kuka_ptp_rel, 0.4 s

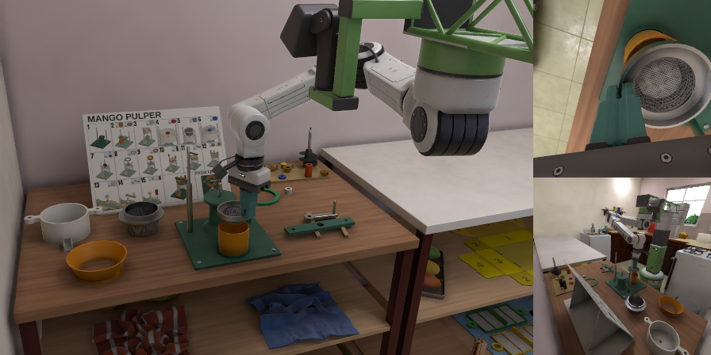R joints 13 97 -111 104 -88 68 -31, 676 255 133, 0 -1 -100, 87 50 0, 3. Torso joints 406. Base. Camera -360 632 703, 85 -35 -40, -36 -93 4

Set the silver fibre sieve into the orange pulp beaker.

PTP_REL {A1 -1.05, A2 -0.95, A3 -0.71, A4 -0.69, A5 -0.88, A6 -0.46, A7 0.67}
GRIP(0.0)
